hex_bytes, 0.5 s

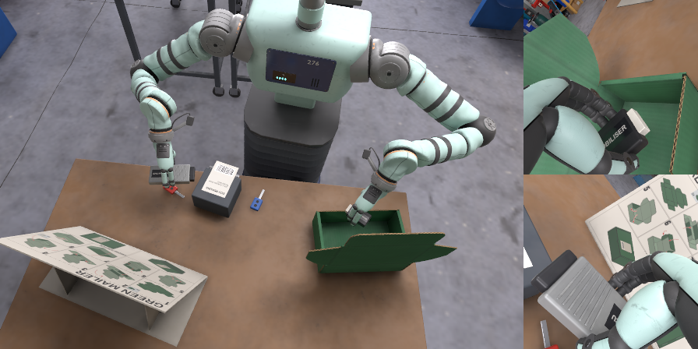R -220 886 527, -1 100 0, 5 0 -100, 52, tips 13 5 105, 18 70 106, 4 71 105. L 303 886 416, 0 100 1, 60 0 80, 37, tips 12 -15 104, 17 -64 105, 4 -65 105. Base. Camera 1023, 4 86 52, 100 -4 0

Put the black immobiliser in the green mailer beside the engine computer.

8068017FD80080080088C8008008008008008008008008007FE80A8008097EF801B93800800800800800800800800800705D839AB
